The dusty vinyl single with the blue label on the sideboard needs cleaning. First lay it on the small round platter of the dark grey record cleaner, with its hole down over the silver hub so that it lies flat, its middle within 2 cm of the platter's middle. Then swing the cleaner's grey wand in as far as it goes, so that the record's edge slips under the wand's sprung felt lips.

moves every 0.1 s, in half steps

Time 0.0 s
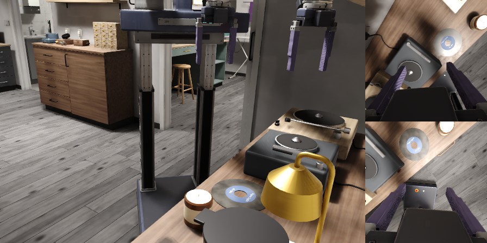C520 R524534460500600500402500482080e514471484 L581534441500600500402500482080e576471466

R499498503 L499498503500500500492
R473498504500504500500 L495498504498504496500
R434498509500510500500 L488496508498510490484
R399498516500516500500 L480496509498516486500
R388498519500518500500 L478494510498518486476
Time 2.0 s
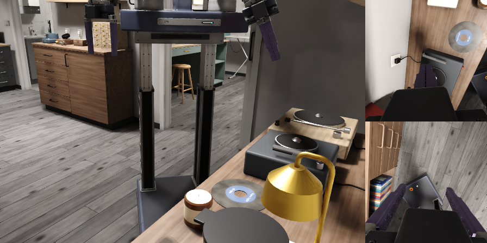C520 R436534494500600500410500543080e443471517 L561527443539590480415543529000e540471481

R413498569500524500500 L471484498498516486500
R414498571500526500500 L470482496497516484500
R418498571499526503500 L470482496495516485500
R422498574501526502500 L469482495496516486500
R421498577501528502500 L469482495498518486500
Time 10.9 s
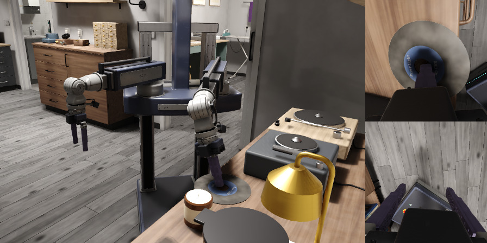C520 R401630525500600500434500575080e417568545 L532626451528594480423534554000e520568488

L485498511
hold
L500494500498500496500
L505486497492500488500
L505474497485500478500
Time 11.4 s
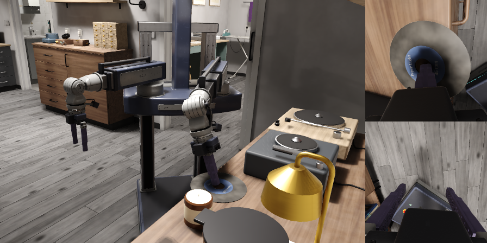C520 R401630525500600500434500575080e416568545 L530626452531592478424538553000e517568490

L501462502479500470500
L490454507478500466510
L482448513476500467506
L475442518475500465510
L473436522475500465500
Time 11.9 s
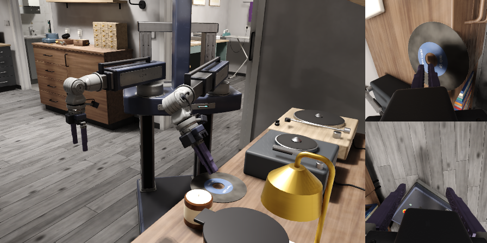C520 R401630525500600500434500575080e416568545 L527615454554575462438566543010e503568501

L467432524478500466509
L463428526478500466500
L463426526478500466505
L462420527475500465500
L463416526475500465500
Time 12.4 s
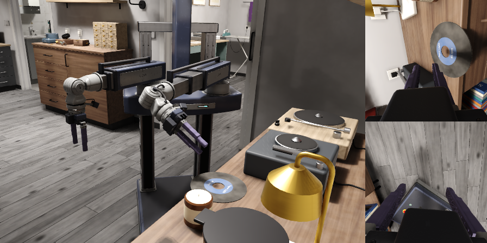C520 R401630525500600500434500575080e416568545 L518598460572548450461588528024e486568514

L465416525478500466500
L469414523478500466500
L474412521478500466500
L481408516475500465500
L487406510475498465500
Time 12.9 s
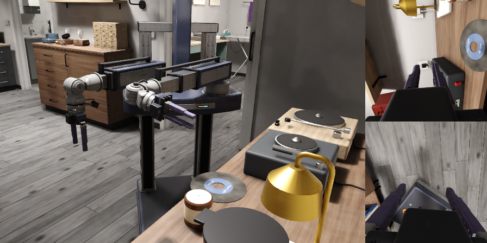C520 R401630525500600500434500575080e416568545 L510577466581515443488599509024e475568522

L494426505481498474500
L499458503491500485500
hold
hold
hold
hold
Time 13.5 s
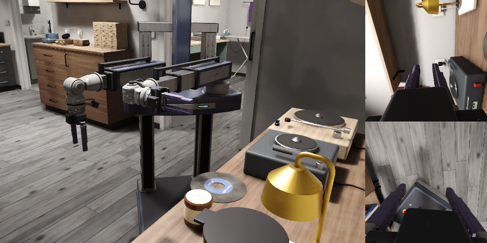C520 R401630525500600500434500575080e416568545 L509568467582500442500600500024e473568523

hold
L504498498
hold
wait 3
R503502501 L502504499
R503512501e500514500 L502512499e499514498
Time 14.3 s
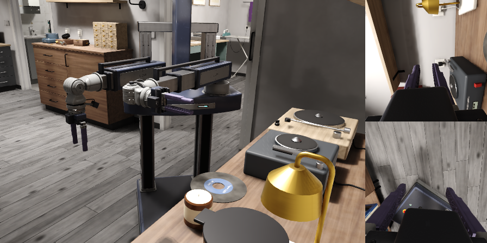C520 R401631525500600500434500575080e416568545 L510568466582500442500600500024e473568522

R502524499e500526500 L502524499e499526498
R502534499e499536498 L503534501e500536500
R502544499e498542501 L503544501e500542500
R503554501e498548501 L503554501e500548500
R500560500e498550501 L500560500e499550498
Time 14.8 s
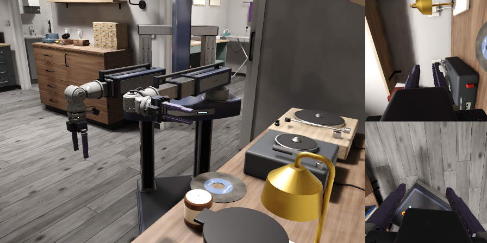C520 R401638525500600500434500575080e417577545 L510576466582500442500600500024e474577522

R500560500e498550501 L500558500e499550498
R500560500e498550501 L502556499e499550498
R503558501e500548500 L503550501e500548500
R503560501e500548500 L503552501e500548500
R503560501e500550500 L501554502e500550500
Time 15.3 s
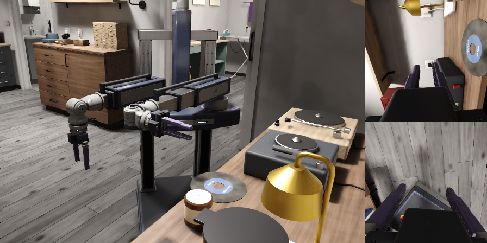C520 R401652525500600500434500575080e417589545 L510590466582502442499600501024e474589522

R502560499e499548498 L502552499e499548498
R502560499e497548499 L502552499e499548498
R500558500e497548499 L502550499e499548498
R500558500e498548501 L503550501e500548500
R500560500e498548501 L503552501e500548500
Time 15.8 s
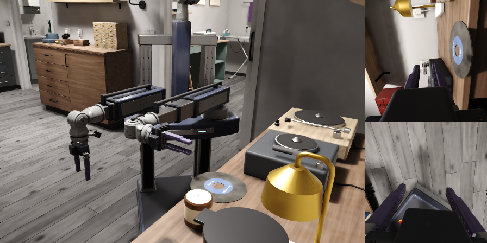C520 R401664525500600500434500575080e416602545 L510603466582501442499600501024e473602522

R502560499e500550500 L503552501e500550500
R503558501e500548500 L500552500e499548498
R503560501e500548500 L500554500e499548498
R501558502e498550501 L500552500e499550498
R500560500e497548499 L503552501e500548500
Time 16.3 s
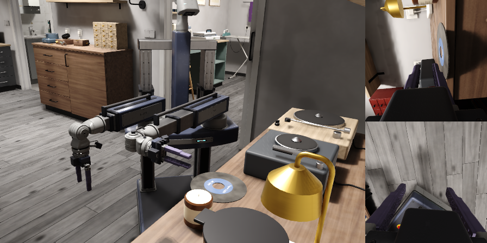C520 R401677525500600500434500575080e417614545 L509616466582502442499600501024e473614522

R500558500e497548499 L503550501e500548500
R502554499e499550498 L503548501e499550498
R502546499e500548500 L502540499e499548498
R502534499e500536500 L502528499e499536498
R500516500e498518501 L502514499e499518498
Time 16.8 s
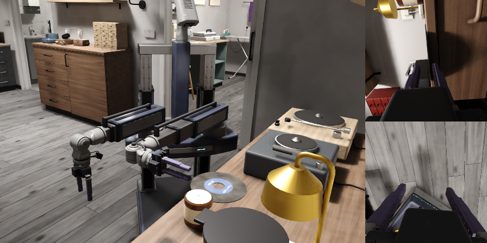C520 R401689525500600500434500575080e417626545 L510626466582500442500600500024e474626522

hold
hold
hold
hold
L515500491500498500496
L531500481500498500489
